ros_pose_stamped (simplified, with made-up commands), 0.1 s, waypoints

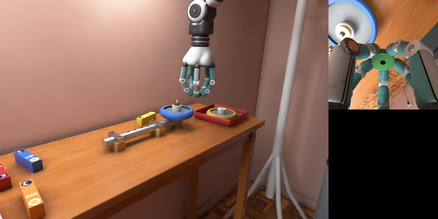R 623 -8 146, 0 0 -100, -88 47 0, 29, tips 0 -23 146, 20 -7 146, 13 18 146, -13 19 147, -21 -6 147. Camera 226 644 311, 61 -74 -29, -77 -64 1
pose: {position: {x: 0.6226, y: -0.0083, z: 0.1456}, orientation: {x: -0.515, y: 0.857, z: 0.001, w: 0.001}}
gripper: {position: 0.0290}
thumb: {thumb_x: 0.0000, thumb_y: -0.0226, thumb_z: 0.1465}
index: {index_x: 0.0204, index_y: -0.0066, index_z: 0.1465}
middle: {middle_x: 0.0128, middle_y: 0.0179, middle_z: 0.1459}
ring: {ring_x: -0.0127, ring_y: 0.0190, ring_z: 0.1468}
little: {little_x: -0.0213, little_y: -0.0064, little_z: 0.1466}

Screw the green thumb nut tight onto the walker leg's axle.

pose: {position: {x: 0.6915, y: -0.0012, z: 0.1423}, orientation: {x: -0.612, y: 0.791, z: 0.000, w: 0.002}}
gripper: {position: 0.0140}
thumb: {thumb_x: 0.0000, thumb_y: -0.0078, thumb_z: 0.1396}
index: {index_x: 0.0004, index_y: 0.0002, index_z: 0.1358}
middle: {middle_x: 0.0024, middle_y: 0.0024, middle_z: 0.1364}
ring: {ring_x: -0.0027, ring_y: -0.0010, ring_z: 0.1348}
little: {little_x: -0.0004, little_y: -0.0012, little_z: 0.1355}
